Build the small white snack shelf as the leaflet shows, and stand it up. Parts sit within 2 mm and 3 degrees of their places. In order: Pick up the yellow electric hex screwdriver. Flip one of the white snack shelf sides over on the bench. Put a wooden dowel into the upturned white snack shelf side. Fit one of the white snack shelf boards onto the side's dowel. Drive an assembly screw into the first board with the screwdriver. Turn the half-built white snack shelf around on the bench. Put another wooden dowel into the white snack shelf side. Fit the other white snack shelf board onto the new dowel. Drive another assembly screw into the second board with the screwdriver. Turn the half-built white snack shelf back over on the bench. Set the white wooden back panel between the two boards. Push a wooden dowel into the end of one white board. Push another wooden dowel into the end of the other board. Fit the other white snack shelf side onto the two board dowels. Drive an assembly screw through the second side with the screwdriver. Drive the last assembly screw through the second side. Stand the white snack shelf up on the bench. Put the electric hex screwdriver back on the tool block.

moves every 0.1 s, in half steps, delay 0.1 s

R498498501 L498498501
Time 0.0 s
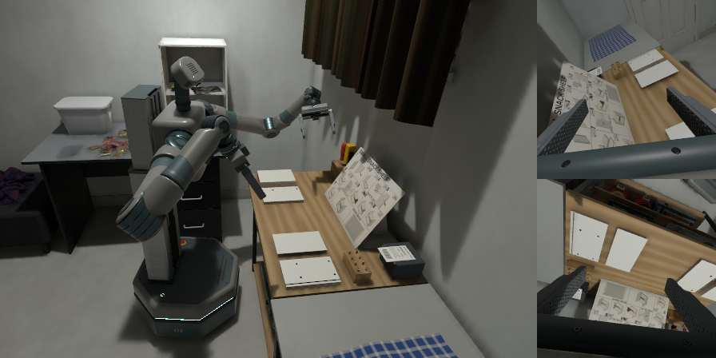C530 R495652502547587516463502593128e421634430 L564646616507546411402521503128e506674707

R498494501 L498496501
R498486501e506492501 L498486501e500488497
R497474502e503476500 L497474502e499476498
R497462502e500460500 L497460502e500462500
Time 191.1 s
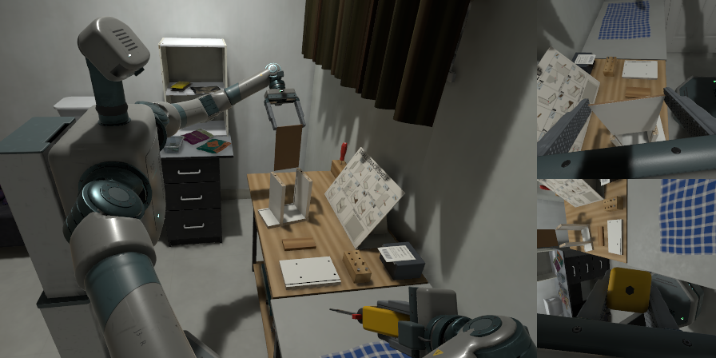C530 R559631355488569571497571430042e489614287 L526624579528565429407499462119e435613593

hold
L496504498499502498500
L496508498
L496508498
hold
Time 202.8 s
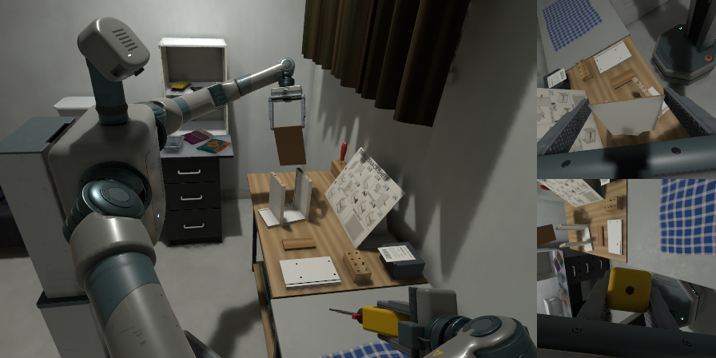C530 R559631355488569571497571430042e489614287 L524626580504577437403518516119e445599592

L496500501507512495500e508488497
L496500501507514495500
L496498501507514495500
L496498501507514495500e512486496
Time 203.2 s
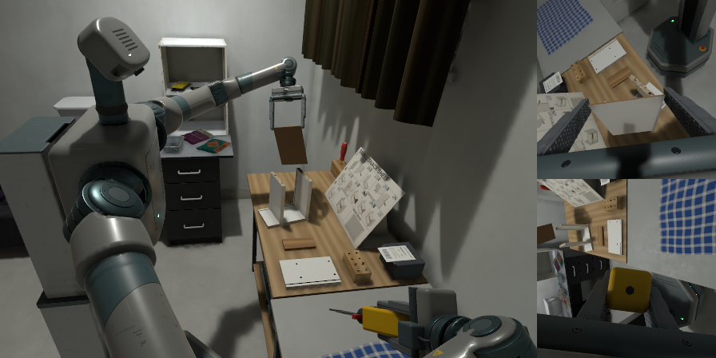C530 R559631355488570571497571430042e489614287 L523626581501580440405520524119e446597592

L496500501507514495500
L496500501507514495500e508484497
L496500501507514495500
L496498501507514495500e508486497
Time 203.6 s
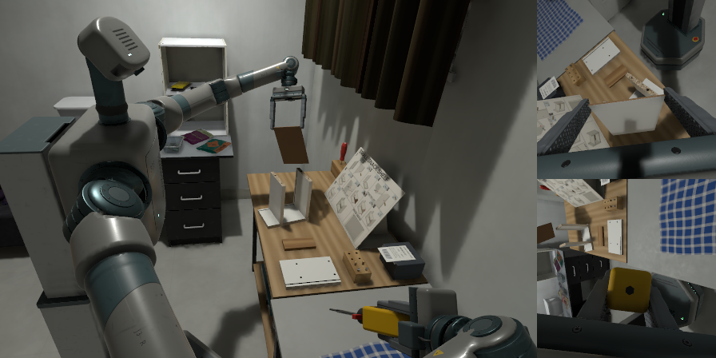C530 R559631355488569571497571430042e489614287 L523627581498582443408521533119e447595592

L496498501505514494500
Re505502504 L496498501505514494500e508486497
L496500501507512495500
Re505500504 L497500502507512495500e509484496
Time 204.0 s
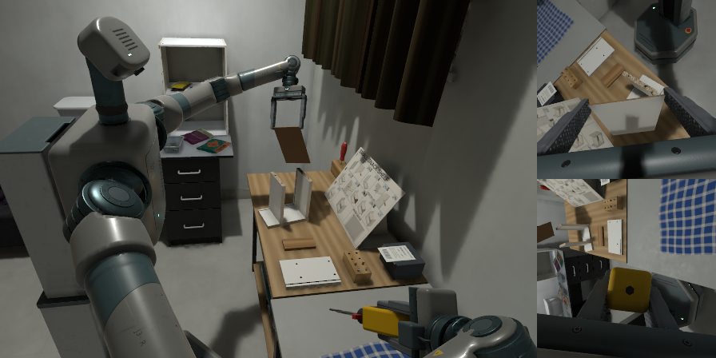C530 R559631355488569571497571430042e489614287 L523627581496584446412522542119e447592592

L497500502507512495500
L497498502507514495500
L496500501507514495500e512488496
L497500500507514495500
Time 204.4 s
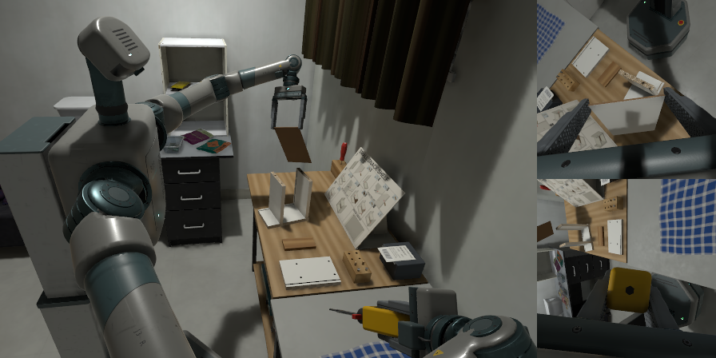C530 R559631355488569571497571430042e489614287 L523627582494586450416523550119e447590592

L497498500505514497500
L497498500
L497498500502504499500
hold
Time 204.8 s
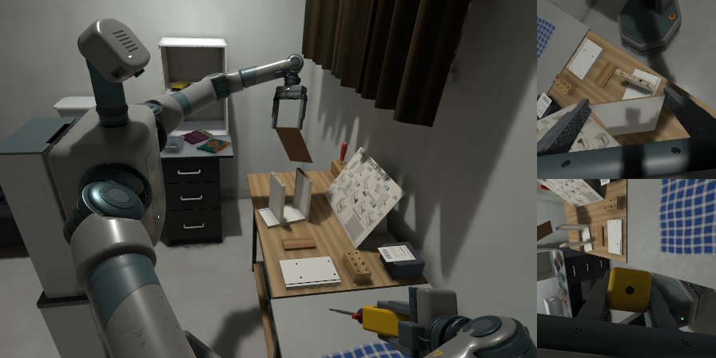C530 R559631355488569571497571430042e489614287 L523627582491588454421523557119e448589591

hold
L496498501502504496500
L497498502504510495500
L497500502507512495500
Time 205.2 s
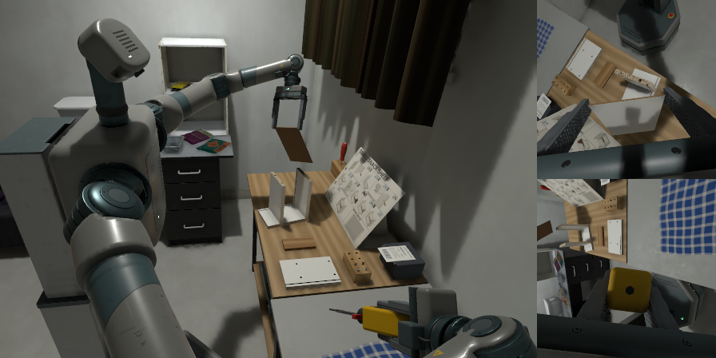C530 R559631355488569571497571430042e489614287 L523628582492588454422523558119e448589591

L497500502507514495500e508488497
L497500502507514495500
L496498501507514495500e503486498
L496498501507514495500
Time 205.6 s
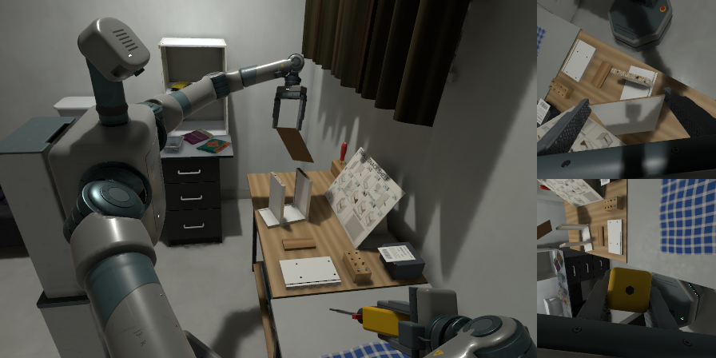C530 R559631355488569571497571430042e489614287 L523628582490590458428523565119e448587591

L497498502507514495500
L498500501507514495500
L498500501507512495500
L498500501507514495500
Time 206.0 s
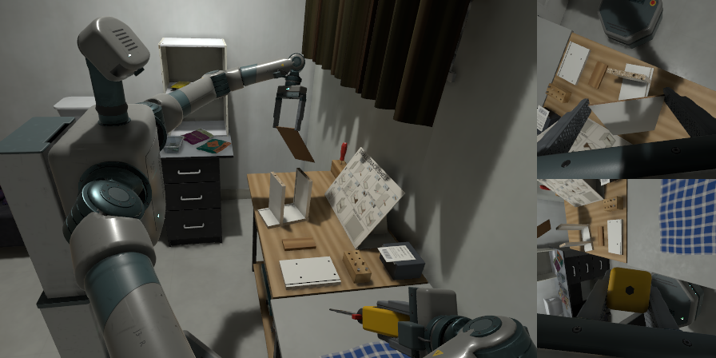C530 R559631355488569571497571430042e489614287 L522628583489592463434522572119e448586591

L497498502505514494500
L497498502507514495500
L497498502507514495500
L496498501505514497500
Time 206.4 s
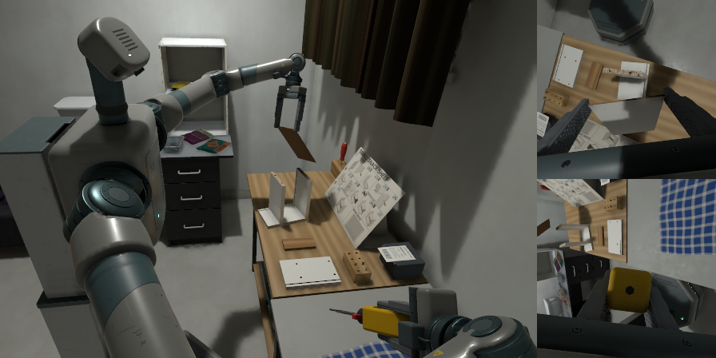C530 R559631355488569571497571430042e489614287 L522628583489594467442521578119e448586591

L497500502505514497500
L498500501507512495500
L498500501507512495500
L498498501505514494500
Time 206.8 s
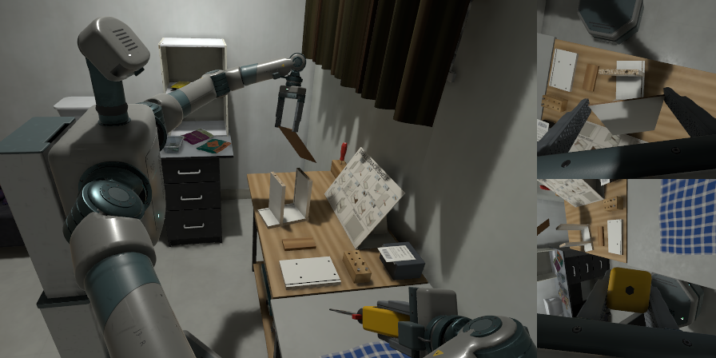C530 R559631355488569571497571430042e489614287 L522629584489595472449519584119e448586591

L497498502505514494500
L497498502507514495500
L497498502507514495500
L497500502507514495500
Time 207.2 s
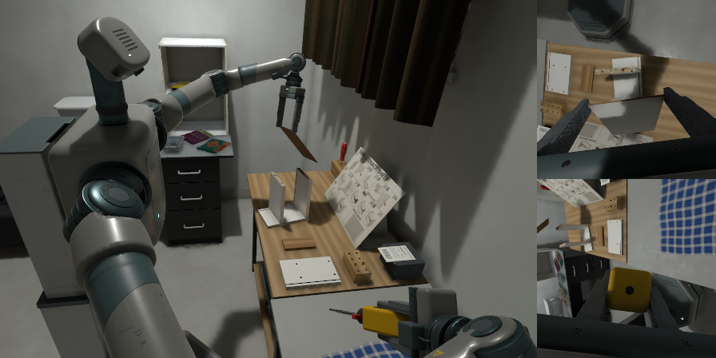C530 R559631355488569571497571430042e489614287 L523629584490597476457517589119e447586592

L497500502507514495500
L497500502507514495500
L498498501507512495500
L498498501505512494500
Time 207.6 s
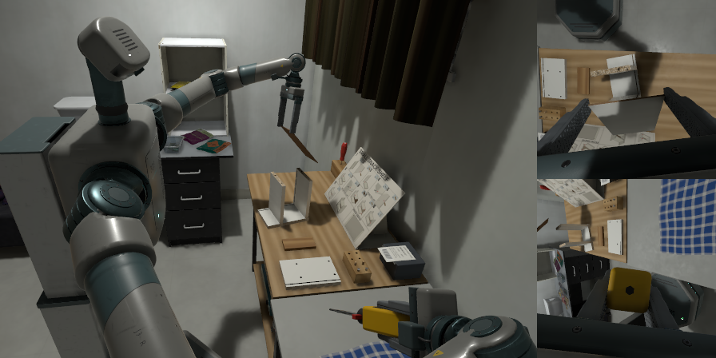C530 R559631355488569571497571430042e489614287 L522629584490598481465514593119e447586592

L498498501505514494500
L497498502505514494500
L498500501507514495500
L500500503507514495500
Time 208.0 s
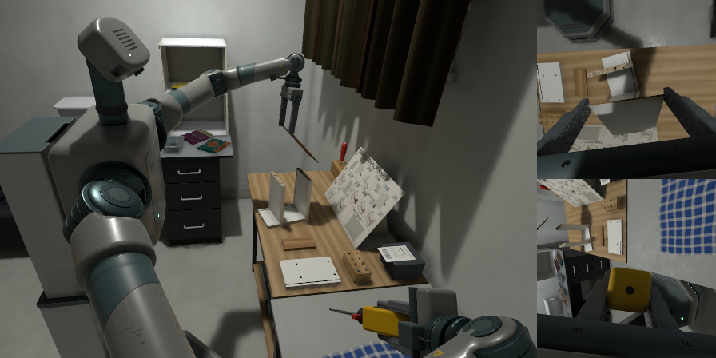C530 R559631355488569571497571430042e489614287 L523629585492599486475511596119e445586592

L498498501505514497500
L498498501505514497500e502494499
L498498501507512495500
L497498502507514495500
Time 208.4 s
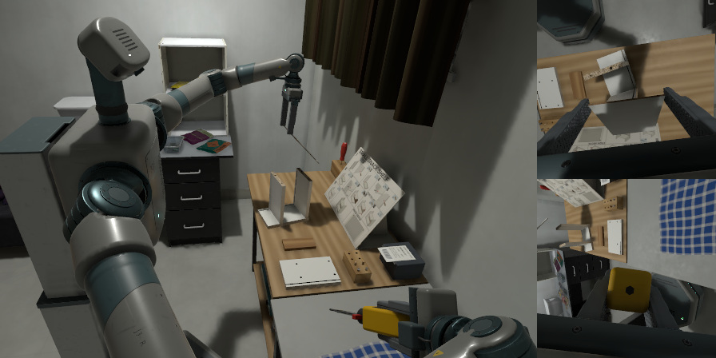C530 R559631355488569571497571430042e489614287 L523629585493599490482509598119e445585592

L498498501507514495500
L500498503505514494500
L500498503505512494500
L497498502507514495500
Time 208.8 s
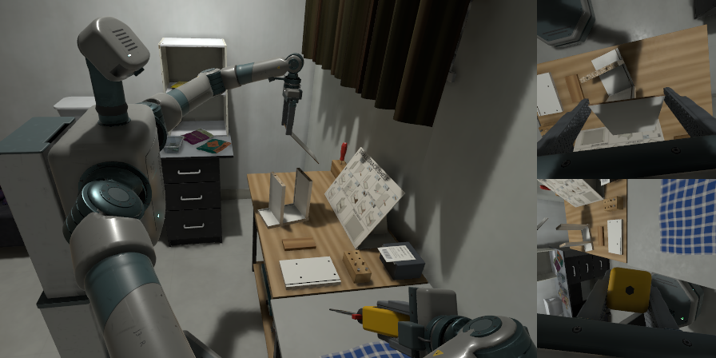C530 R559631355488569571497571430042e489614287 L523629585495600494491505599119e444585593

L497498502507514495500
L498498501507514495500
L498498501507512495500
hold
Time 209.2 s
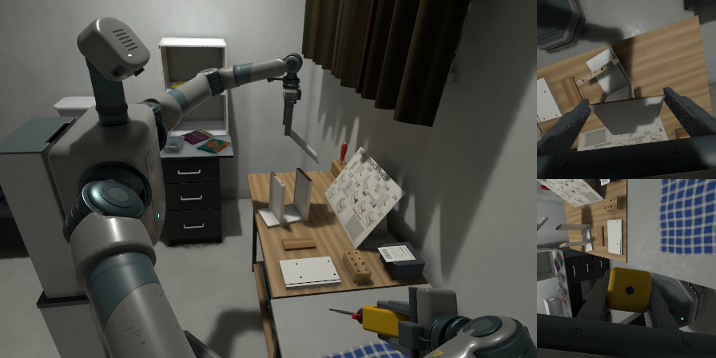C530 R559631355488569571497571430042e489614287 L523629586498600499500501600119e442585593

hold
L498498501499502498500
hold
hold
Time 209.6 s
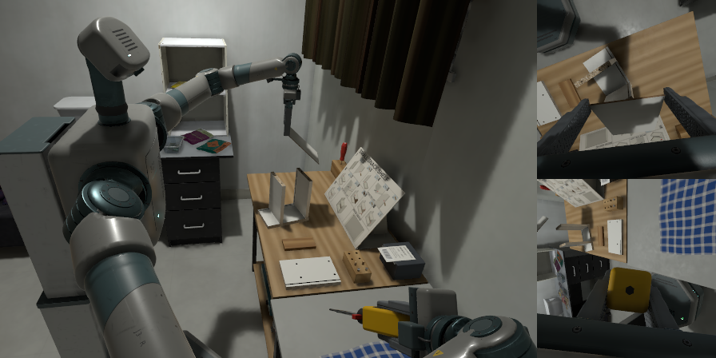C530 R559631355488569571497571430042e489614287 L523629586499600501503499600119e442585593

L495496496492482506500
L495492493484464512500
L496490491479450515500
L494490492477448516500
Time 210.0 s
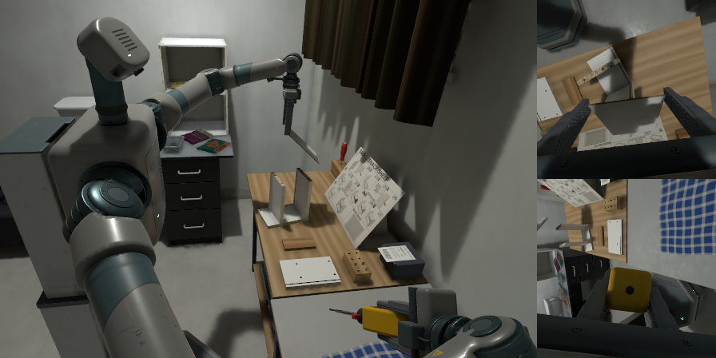C530 R559631355488569571497571430042e489614287 L523629585496600496494504600119e443585593

L494490492477448516500
L494490492477448516500
L496488491477448516500
L496488491477448516500
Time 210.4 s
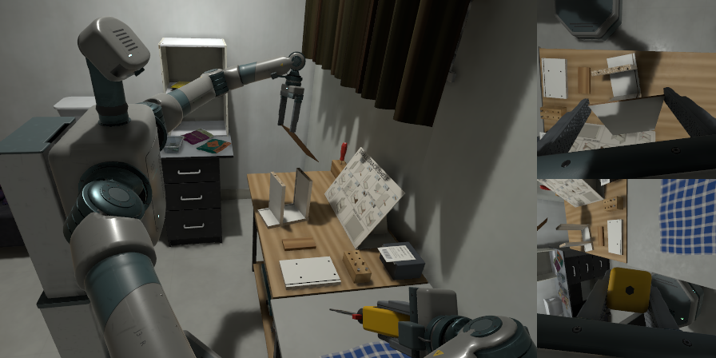C530 R559631355488569571497571430042e489614287 L523628584490597479461516591119e447585592

L499488491477448516500e514498495
L499488491477448516500e508498497
L499486491477448516500
L500486493477448516500
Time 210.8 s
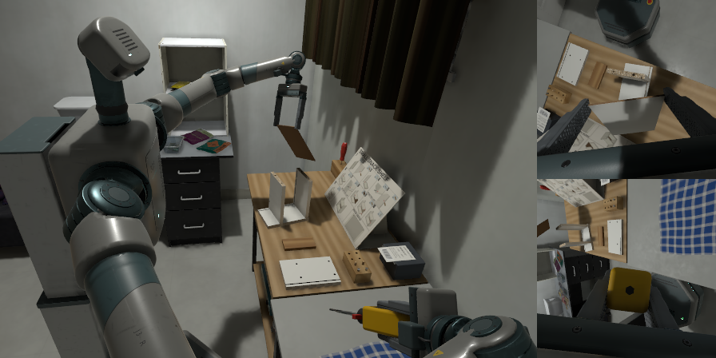C530 R559631355488569571497571430042e489614287 L523626582490592462432522570119e448585591

L500486493477448516500
L501488492474446516500
L503488493474446516500
L501486494476448514500
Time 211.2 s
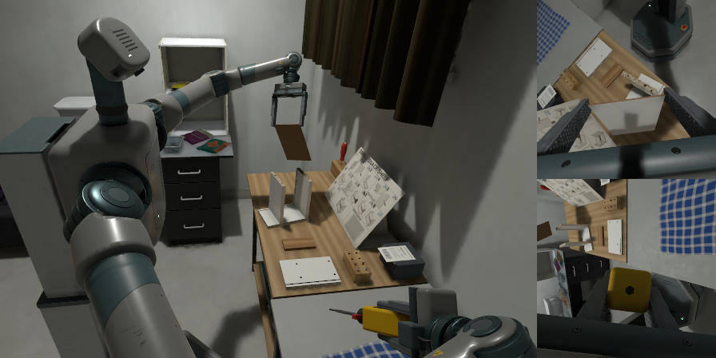C530 R559631355488569571497571430042e489614287 L523624581496584446411522541119e447587592

L504486495477448516500
L504486495477448516500
L504486495475448517500
L504486495477448516500
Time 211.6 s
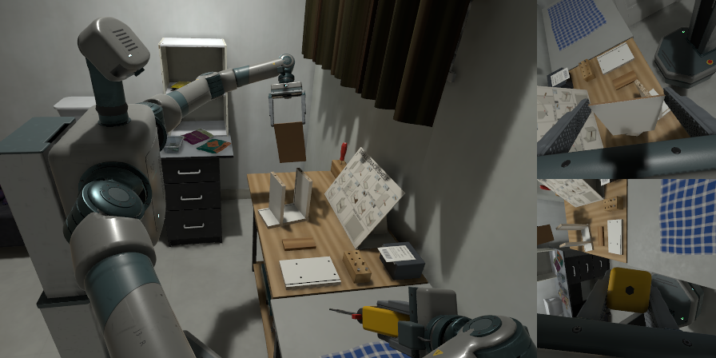C530 R559631355488569571497571430042e489614287 L524622580508575435401516506119e441589594

L505486497477448516500
L503492498477450516500
L502512499481462511500
L500530500489476505500
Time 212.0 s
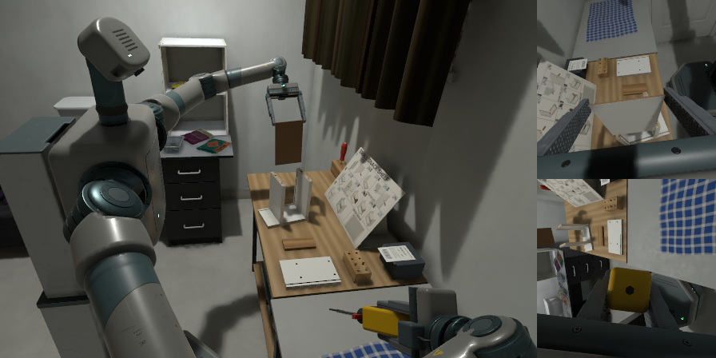C530 R559631355488569571497571430042e489614287 L526620579522567429404503473119e432591596

L500528500
L499514498
hold
L496498498500500500500
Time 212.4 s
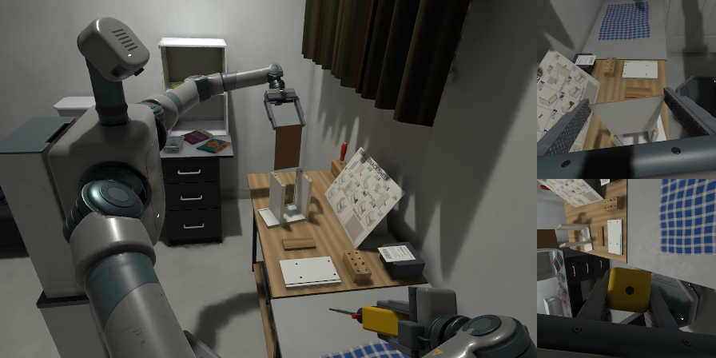C530 R559631355488570571497571430042e489614287 L526624580528564429407500463119e428593597

hold
hold
L497502500
L497504500
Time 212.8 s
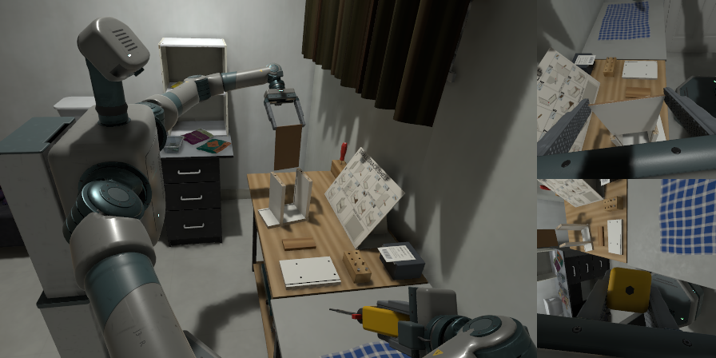C530 R559631355488569571497571430042e489614287 L526625579528564429407499463119e428593597

L494508499
L494506499
L494504499
hold
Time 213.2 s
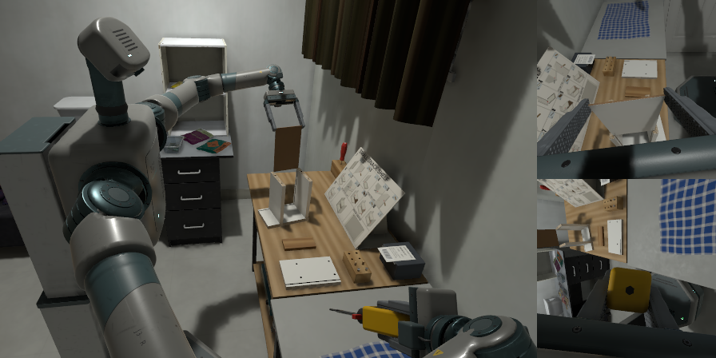C530 R559631355488569571497571430042e489614287 L526626579528564429407499463119e427593597

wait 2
L499498498
hold
L500498500
hold
L499500498
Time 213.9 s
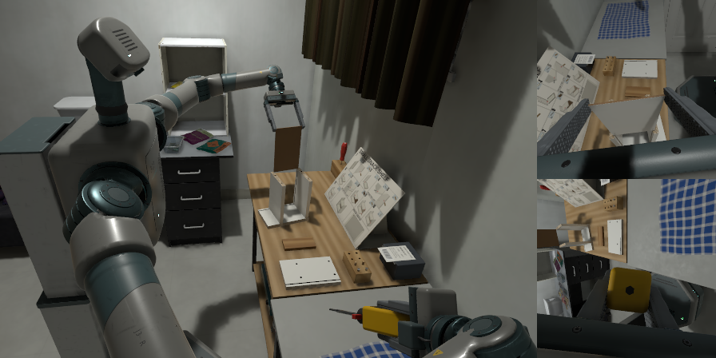C530 R559631355488569571497571430042e489614287 L526626580528564429407499463119e427594597

L499502498
L497506500e506496501
L497506500
L497506500
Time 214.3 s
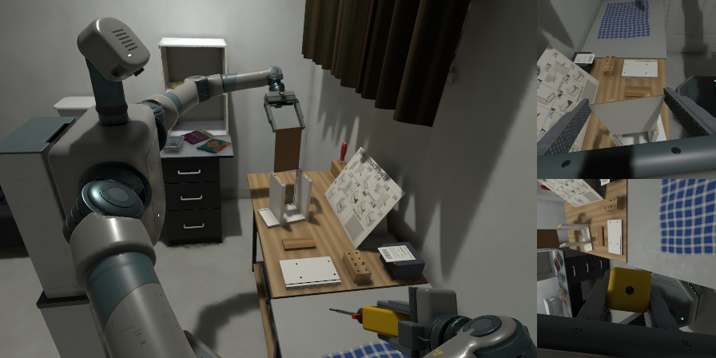C530 R559631355488569571497571430042e489614287 L526627579528564429407499463119e428594597

L496506498
L497508500
L497508500
L497506500
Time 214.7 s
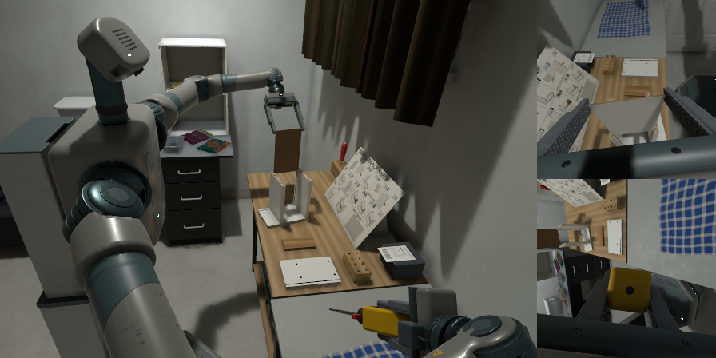C530 R559631355488569571497571430042e489614287 L526629579528564429407499463119e427593597

hold
hold
hold
L497512500
L497526500
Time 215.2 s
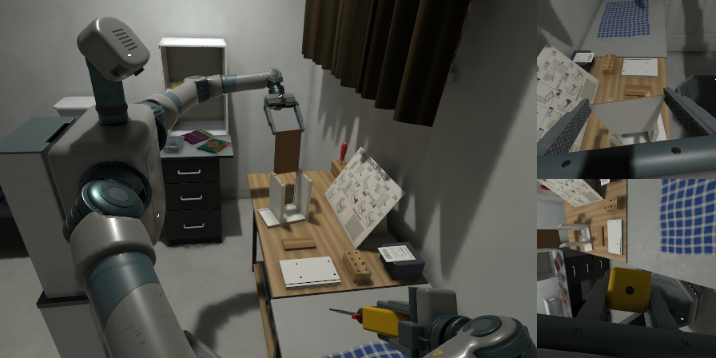C530 R559631355488569571497571430042e489614287 L526630579528564429407499463119e427594597

L496536501
L496538501
L496542501
L494550499501498502500
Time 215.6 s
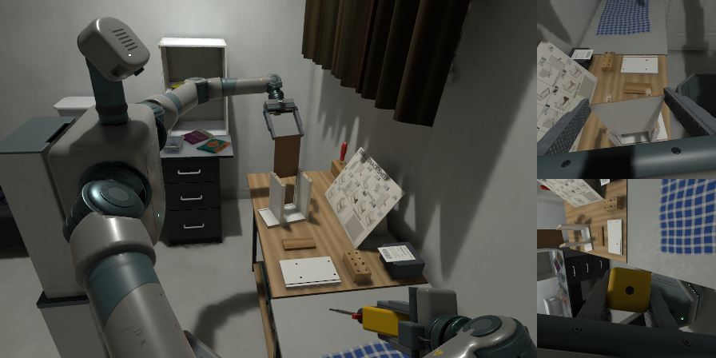C530 R559631355488569571497571430042e489614287 L526637580528564428407499463119e427595597

L496562498
L497572500
L497578500
L497578502
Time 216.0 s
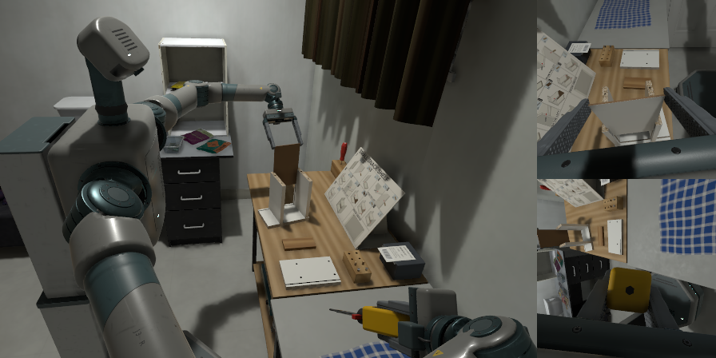C530 R559631355488569571497571430042e489614287 L526648579528564429407499462119e426598597

L496578501
L496578501
L496576501e521522495
L496572501e523522494
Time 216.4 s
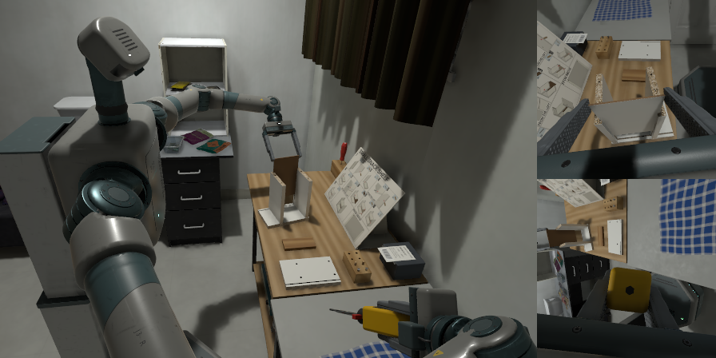C530 R559631355488569571497571430042e489614287 L526663579529564429408499462119e428603597

L497558500e523518494
L497540500
L496520501
hold
